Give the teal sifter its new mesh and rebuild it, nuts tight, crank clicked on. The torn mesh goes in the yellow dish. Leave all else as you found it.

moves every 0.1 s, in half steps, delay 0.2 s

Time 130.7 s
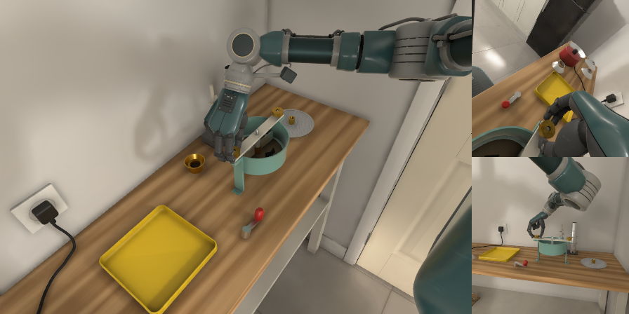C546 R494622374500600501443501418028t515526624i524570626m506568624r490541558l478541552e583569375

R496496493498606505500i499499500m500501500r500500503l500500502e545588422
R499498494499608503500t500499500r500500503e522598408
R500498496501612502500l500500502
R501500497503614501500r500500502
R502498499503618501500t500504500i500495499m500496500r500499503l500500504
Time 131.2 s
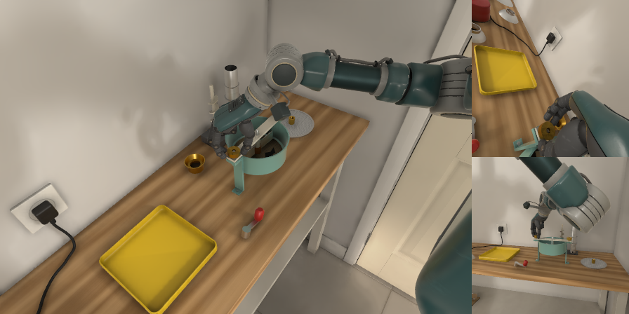C546 R494622374500600499400500507030t515524624i524570626m507569625r490541562l478540555e599583361

R501496497503620501500i500494499m500495500
R500496496503602501500t500504500i500495500m500495500
R500498496502556499500t500501500i500501500m499500500
R503498496502518499500t502507498i500498499m500498498r500500499l501500499
Rt503513496i499495498m500495497r500500497l501500497
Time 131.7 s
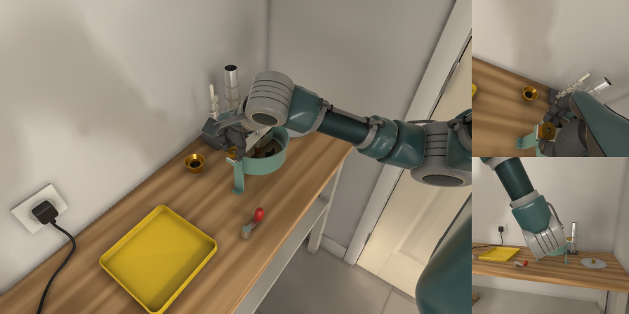C546 R495622375499600500457500590025t514526624i524565625m507566626r490540566l478539560e585600341

Rt502510498i499496499m500496499
Rt501509498i499495499m500496499r500500497l501500497
R499498498500498500500r500500497l500500498
R497500499500460500500t501510498l500500498
R497500499499414498500r500500497l500500498
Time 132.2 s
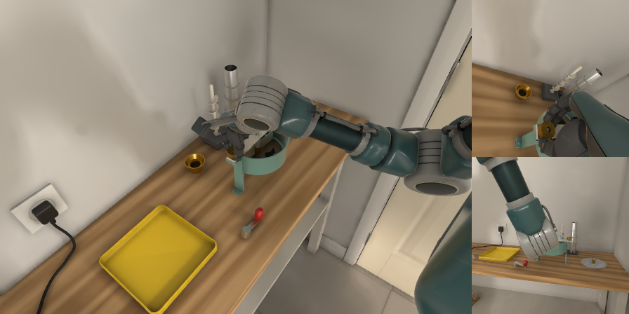C546 R495622374499600500464499593023t515528624i523566625m506565625r491540563l479540557e583601339

R499500498499388498500t501512497i500495499m500496499l500501498
R496500497500382500500t501514497i499494499r499501497l500501498
R496500497500386500500t501515496i499493498m500495499l500501498
R498500496498394501500l500501498
R498502496498398501500r500501499
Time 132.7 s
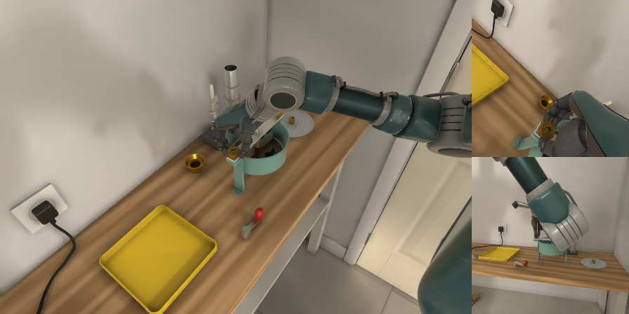C546 R495622375500600501409500542022t516527624i524565625m506564624r490540559l479540553e597590354

R498502496500398500500e471438562
R498502496500394500500e448444556
R498502496499390498500t500516496m500497499r500501499
R497500495499384498500
R499500494499380498500
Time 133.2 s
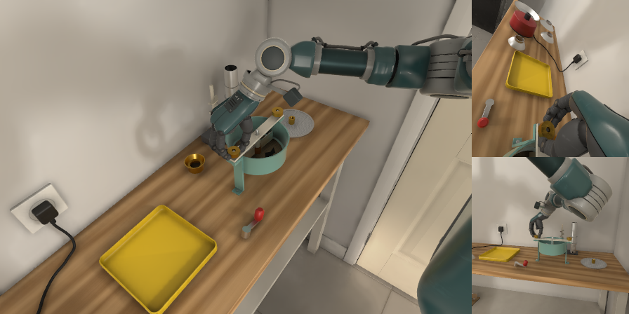C546 R494621374499600501415500447021t517528624i523565625m506563625r490541557l478541552e592573371

R501500493499378498500t499510497i500495499m500498499
R501500493501380497500t500502500i500499500m500499500
R501498493501410497500t500499500i500501500m500501500
R502500495499498498500t500499500
R501502497499580498500t500498500i500502500m500503500e563516503
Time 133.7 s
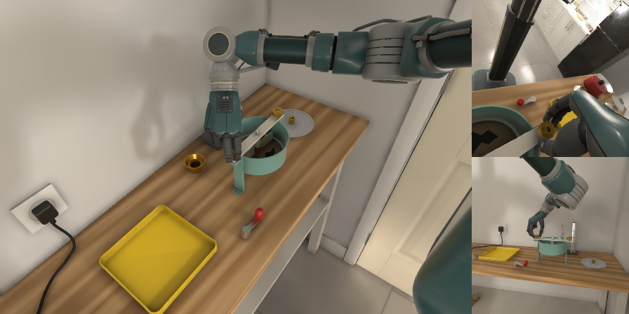C546 R494621374498600500509500400022t517527624i524565625m506564625r490542556l478541551e565567374

R504500500500612500500i500502500
R502498499499618503500i500501500
R499500498499620503500
R499500498498620501500
R497498495499616503500t499500500m500502500r500499502l500499502e579540457
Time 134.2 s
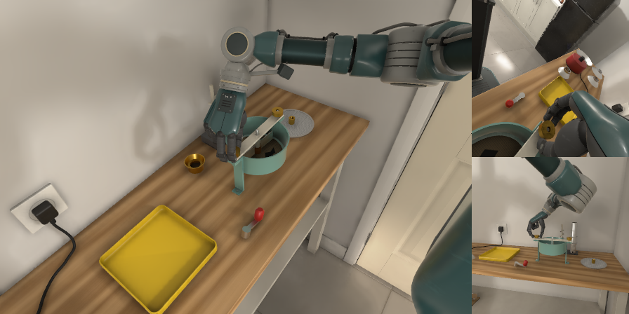C546 R494621374499600500454500411028t517525625i524568625m506567625r490542556l478541551e580571374

R497498495500612504500i500501500r500497503l500499504e554574427
R500498496499610503500r500499506l500499503e534574422
R501498497501610502500
R499498498503614501500l500500502
R498498496501618502500
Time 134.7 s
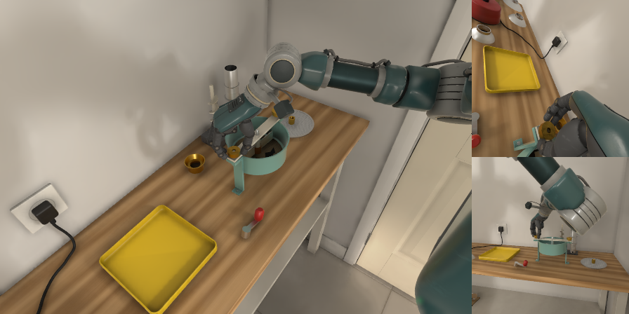C546 R494622374500600499400500499029t516524625i524568625m506568625r490540560l478540555e598584361

R500498496501620502500r500500502
R501498497503620501500t499503500i500499501m500499501r500500504l501499504
R500498496502620499500t499501500i500496501m500496501l501499503
R500498496502614499500i500495500r500500502
R500496496502576499500t500502499i500498499m500499499
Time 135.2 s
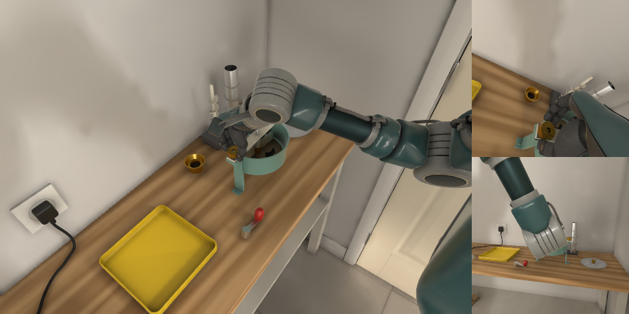C546 R495622375499600499454500589029t516524625i524569625m506569625r490540564l478540557e585600339

R502498495502530499500t501508499i499496499m500498499r500500499
R503498496t501514497i499494498m500495498r500500497l500500497
Rt501516496i499493498m499493497l501500497
R501498497502496499500t501516496i499492498r500500497e504498512
R500498500501456497500i499492498m500493498r500500497l501501498e543496531
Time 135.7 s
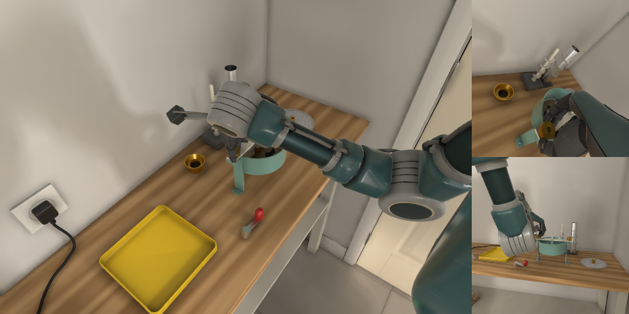C546 R495622374499600500508500600023t515527625i524565625m507565625r490540565l479539559e570603329

R500500500499410498500m500494498r500500497l500500498
R500500500500386500500t501516495r500500497l500500498
R497500499500380500500r500500497l500500498
R496500497500380500500
R496500497500382500500r500501497l500501498
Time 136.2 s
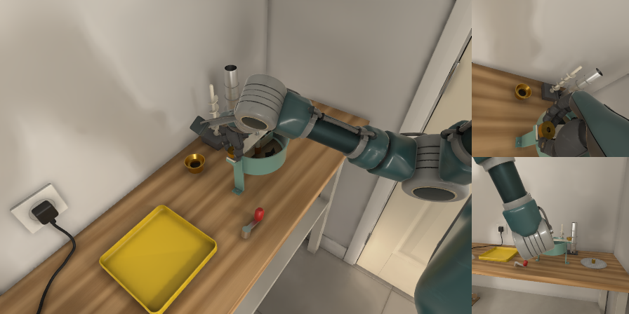C546 R495622375500600500454500589022t516527624i524564625m506564625r490540561l479540555e585601339

R496500497500386500500
R496500497498390501500
R496500497498392501500t500516496m500496499r499501499l500501499
R496500497498392501500e462446558
R496500497500390500500
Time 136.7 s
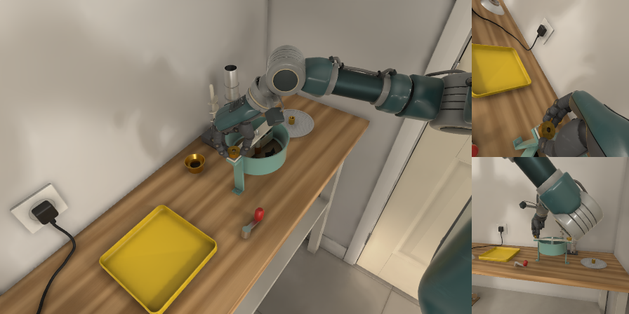C546 R494621374500600501400500500022t516527624i524564625m506563624r491541557l479541552e598584361

R498500496500386500500r500501499
R497500495499382498500
R497500495499380498500t498516496r500501499
R499500494499378498500t499508498i499496499m500498499
R501498493499378498500t500499500i500499500m500499500r500499500
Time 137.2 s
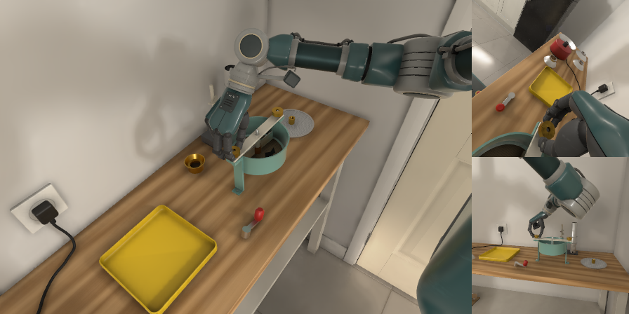C546 R494621374499600501451500413021t516528624i524564625m506563625r490542556l478542551e580573372

R499498494499434498500i500501500m500501500e446466508
R498500496500528500500t500499500i500502500m500502500
R504500498501594502500t500499500i500502500m500503500
R504500498501616502500t500497500i500502500m500503500
R502500499498620501500
